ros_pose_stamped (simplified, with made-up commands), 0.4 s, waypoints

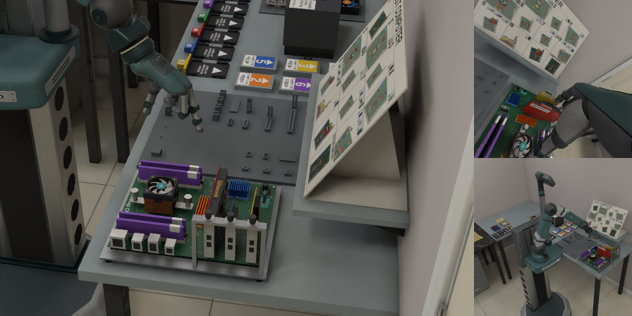R 215 502 230, 0 0 -100, 32 95 0, 72, tips 15 -12 123, 15 106 124, 6 44 74. Base. Camera 1377 802 1040, -79 -12 -60, -16 99 2
pose: {position: {x: 0.2147, y: 0.5020, z: 0.2299}, orientation: {x: 0.162, y: 0.987, z: 0.000, w: 0.001}}
gripper: {position: 0.0720}
thumb: {thumb_x: 0.0152, thumb_y: -0.0122, thumb_z: 0.1229}
index: {index_x: 0.0150, index_y: 0.1059, index_z: 0.1236}
middle: {middle_x: 0.0059, middle_y: 0.0436, middle_z: 0.0740}
base: {forward: 0.0000, left: 0.0000, turn_left: 0.000}

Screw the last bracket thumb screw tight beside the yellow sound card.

finished: true
